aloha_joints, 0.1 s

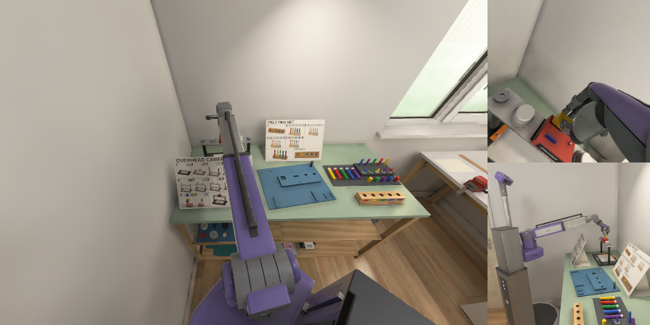R joints 37 100 211 -1 -59 3, 706 -472 1106, 7 -3 -100, 78 -63 7, 7, tips 14 37 121, 22 60 122, 6 58 123, -8 29 65, -17 30 60. Torso joints 683. Base. Head -49 44. Camera 11 108 1667, 48 -54 -69, -75 -66 0
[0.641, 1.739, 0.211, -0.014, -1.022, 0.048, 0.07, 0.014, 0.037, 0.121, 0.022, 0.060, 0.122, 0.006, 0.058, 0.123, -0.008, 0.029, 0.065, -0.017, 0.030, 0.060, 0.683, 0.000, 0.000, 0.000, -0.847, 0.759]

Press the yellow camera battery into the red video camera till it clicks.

[0.642, 1.738, 0.211, -0.011, -1.022, 0.044, 0.00, 0.014, 0.055, 0.113, 0.022, 0.052, 0.120, 0.005, 0.046, 0.117, -0.008, 0.029, 0.063, -0.016, 0.031, 0.061, 0.683, 0.000, 0.000, 0.000, -0.847, 0.759]
